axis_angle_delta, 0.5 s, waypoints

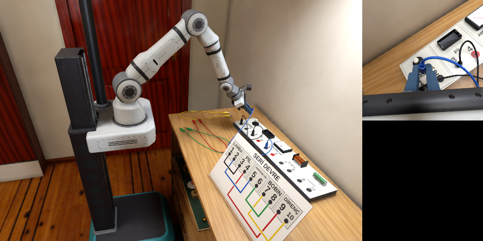R 717 72 140, 68 -7 -73, -34 -91 -23, 12. Base. Camera 86 -1037 817, 18 83 -53, 98 -20 2

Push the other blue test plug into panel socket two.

position: -2.0 -1.7 -5.2; rotation: -0.87 -0.26 0.42 16.8; gripper: 0.0
base: 0.0 0.0 0.0
